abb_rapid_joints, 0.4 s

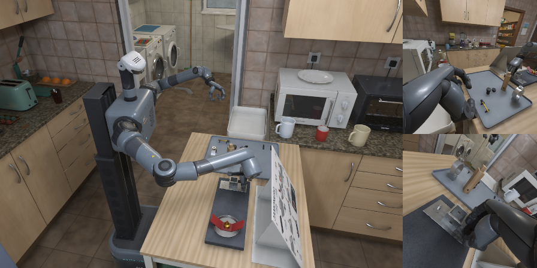R joints 64 55 -54 73 113 -77 -66, 636 -206 57, 0 0 -100, -2 100 0, 28, tips 17 25 124, 25 68 124, 6 69 124, -13 40 67. L joints -17 69 37 124 112 -64 20, 464 324 222, -1 -66 -75, -98 17 -13, 12, tips 17 -26 108, 26 -66 109, 6 -44 74, -13 -40 66. Torso joints 659. Base. Camera 552 -1178 1005, -10 82 -56, 99 12 0
T_ROB_R: MoveAbsJ [63.6,55.1,-54.0,72.9,113.3,-76.8,-66.2], vmax, fine, tool0;
T_ROB_R: g_MoveTo 27.9;
T_ROB_R: Set_thumb [17.1,24.6,123.6];
T_ROB_R: Set_index [25.5,68.4,124.5];
T_ROB_R: Set_middle [5.6,69.5,124.1];
T_ROB_R: Set_ring [-13.1,40.1,67.2];
T_ROB_L: MoveAbsJ [-17.3,69.4,37.5,124.0,111.5,-64.5,20.2], vmax, fine, tool0;
T_ROB_L: g_MoveTo 12.5;
T_ROB_L: Set_thumb [17.4,-26.1,108.1];
T_ROB_L: Set_index [25.7,-66.1,108.9];
T_ROB_L: Set_middle [5.6,-44.1,74.4];
T_ROB_L: Set_ring [-13.1,-40.4,66.3];
Set_torso [659.1];
Set_base [0.0,0.0,0.0];

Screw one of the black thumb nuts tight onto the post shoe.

T_ROB_R: MoveAbsJ [62.8,57.0,-54.1,76.1,112.6,-73.9,-61.6], vmax, fine, tool0;
T_ROB_R: g_MoveTo 11.8;
T_ROB_R: Set_thumb [17.7,39.6,121.0];
T_ROB_R: Set_index [25.5,62.4,123.5];
T_ROB_R: Set_middle [5.6,64.1,123.2];
T_ROB_R: Set_ring [-13.1,40.1,65.2];
T_ROB_L: MoveAbsJ [-17.5,69.3,37.9,124.3,111.6,-64.6,20.5], vmax, fine, tool0;
T_ROB_L: g_MoveTo 12.3;
T_ROB_L: Set_thumb [17.4,-26.2,108.1];
T_ROB_L: Set_index [25.3,-66.2,108.8];
T_ROB_L: Set_middle [5.6,-44.1,74.6];
T_ROB_L: Set_ring [-13.3,-40.0,65.8];
